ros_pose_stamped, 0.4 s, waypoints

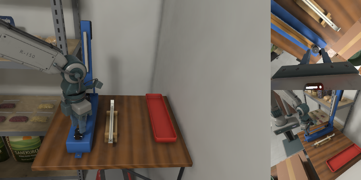R 514 202 105, 0 0 -100, 66 -75 0, 37. Base. Camera 636 -307 575, 12 84 -53, 99 -10 7
pose: {position: {x: 0.5144, y: 0.2019, z: 0.1053}, orientation: {x: -0.935, y: -0.355, z: 0.001, w: 0.002}}
gripper: {position: 0.0370}
base: {forward: 0.0000, left: 0.0000, turn_left: 0.000}

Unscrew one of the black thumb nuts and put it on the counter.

pose: {position: {x: 0.5143, y: 0.2024, z: 0.0891}, orientation: {x: -0.935, y: -0.355, z: 0.002, w: 0.001}}
base: {forward: -0.0002, left: 0.0000, turn_left: 0.000}
